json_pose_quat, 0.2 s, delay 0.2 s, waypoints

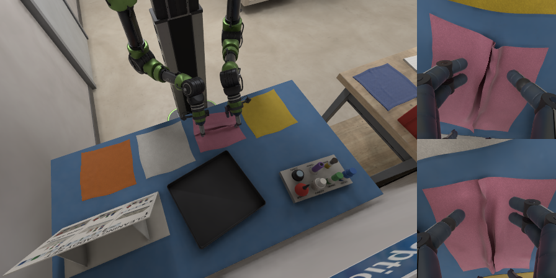R 414 -86 875, 0 0 -100, -99 13 0, 59, tips 0 -38 145, 12 38 147, -12 38 147. L 430 84 874, 0 0 -100, 100 2 0, 53, tips 0 37 146, 12 -33 147, -12 -33 147. Base. Camera 921 -220 1738, -45 15 -88, 37 93 -3
{"right": {"position": [0.414, -0.086, 0.875], "rotation": [0.001, -0.659, 0.752, 0.001], "gripper": 0.059, "thumb": [0.000, -0.038, 0.145], "index": [0.012, 0.038, 0.147], "middle": [-0.012, 0.038, 0.147]}, "left": {"position": [0.430, 0.084, 0.874], "rotation": [0.000, 0.701, 0.713, -0.001], "gripper": 0.053, "thumb": [0.000, 0.037, 0.146], "index": [0.012, -0.033, 0.147], "middle": [-0.012, -0.033, 0.147]}, "base": [0.000, 0.000, 0.000]}

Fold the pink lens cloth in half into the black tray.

{"right": {"position": [0.412, -0.085, 0.871], "rotation": [0.000, -0.658, 0.753, 0.001], "gripper": 0.048, "thumb": [0.000, -0.034, 0.146], "index": [0.012, 0.033, 0.147], "middle": [-0.012, 0.033, 0.147]}, "left": {"position": [0.431, 0.084, 0.871], "rotation": [-0.001, 0.696, 0.718, 0.002], "gripper": 0.037, "thumb": [0.000, 0.025, 0.145], "index": [0.012, -0.025, 0.146], "middle": [-0.012, -0.025, 0.146]}}
